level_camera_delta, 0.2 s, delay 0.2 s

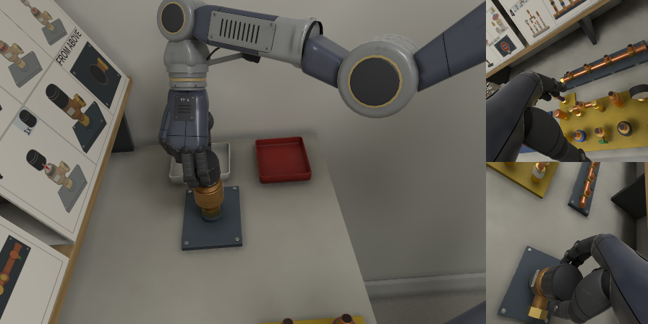R -93 452 528, 2 98 17, -12 17 -98, 50, tips 14 13 124, 24 78 126, 6 79 125, -10 43 56, -22 42 51. L 128 328 107, 0 100 0, 94 0 35, 96, tips 15 12 123, 21 -106 124, 4 -106 125, -13 -107 122, -28 -104 102. Base. Camera 591, -4 65 76, 100 6 0

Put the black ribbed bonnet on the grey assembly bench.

R512478466500523500485t502527495i498486498m500486497r499500500l501499501 L501500500500500500500 B500500500
